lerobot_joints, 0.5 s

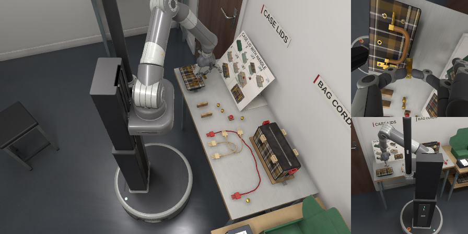R joints -83 56 -33 102 36 44 -18, 353 457 905, -1 0 -100, 88 48 -1, 9, tips 0 -18 158, 30 110 168, 0 14 160, -30 110 167. Torso joints 900. Base. Camera 189 -691 2164, -1 54 -84, 100 1 -1
{"j1.pos": -82.7, "j2.pos": 55.7, "j3.pos": -32.9, "j4.pos": 101.6, "j5.pos": 36.0, "j6.pos": 44.3, "j7.pos": -18.2, "grip.pos": 6, "thumb_x.pos": 0.0, "thumb_y.pos": -18.0, "thumb_z.pos": 158.1, "index_x.pos": 30.3, "index_y.pos": 110.1, "index_z.pos": 168.0, "middle_x.pos": 0.0, "middle_y.pos": 13.8, "middle_z.pos": 160.0, "ring_x.pos": -30.3, "ring_y.pos": 110.1, "ring_z.pos": 167.4, "t1.pos": 900.0, "forward.pos": 0.0, "left.pos": 0.0, "turn_left.pos": 0.0}

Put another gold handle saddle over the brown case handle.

{"j1.pos": -96.1, "j2.pos": 61.1, "j3.pos": -44.3, "j4.pos": 99.8, "j5.pos": 42.9, "j6.pos": 53.5, "j7.pos": 19.1, "grip.pos": 0, "thumb_x.pos": 0.0, "thumb_y.pos": -15.7, "thumb_z.pos": 157.0, "index_x.pos": 30.3, "index_y.pos": 110.1, "index_z.pos": 168.0, "middle_x.pos": 0.0, "middle_y.pos": 10.2, "middle_z.pos": 158.4, "ring_x.pos": -30.3, "ring_y.pos": 110.2, "ring_z.pos": 167.3, "t1.pos": 900.0, "forward.pos": 0.0, "left.pos": 0.0, "turn_left.pos": 0.0}
